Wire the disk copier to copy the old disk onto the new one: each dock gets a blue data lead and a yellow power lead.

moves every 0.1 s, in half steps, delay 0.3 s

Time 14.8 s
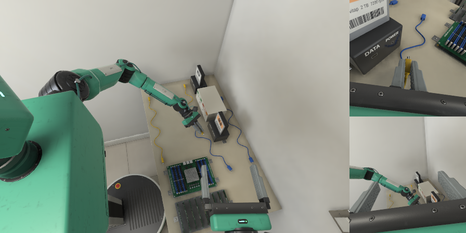C559 R531607278498507600600500502110e504681181 L540744368564553444434499425011e429663416

L494500538500462500500
L494500538502462501500
L491502539501460503500
L491502539501460504500
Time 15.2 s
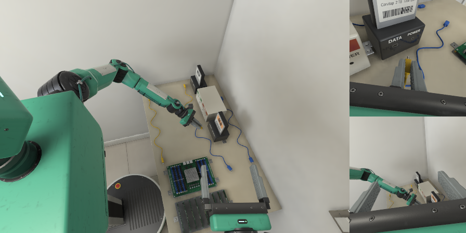C559 R531607278498507600600500502110e504681181 L538744376578552464459499409011e421664417

L493502540500462506500e499504497
L495504539500462506500e502506494
L497506539500462506500
L502504537500464506500
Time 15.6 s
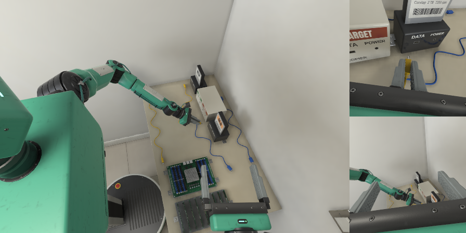C559 R531607278498507600600500502110e504681181 L537744385584554488487500401011e417665417

L513506530500470506500
L522508522501476504500
L516506514499486502500
L505500504
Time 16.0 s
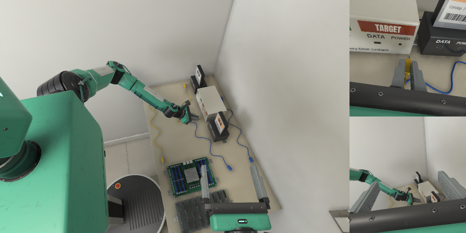C559 R531607278498507600600500502110e504681181 L537746393581558511514499401011e418666416

hold
hold
L506496500502500501500
L516496501
